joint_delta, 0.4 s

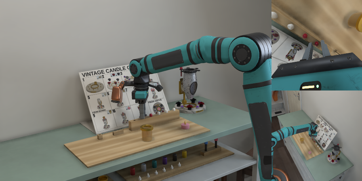R joints -22 11 96 0 73 -39, 709 257 870, 0 0 -100, -87 49 0, 28. Camera -759 833 1424, 90 -34 -27, -36 -93 -4

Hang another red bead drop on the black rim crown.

R500501502500498500472
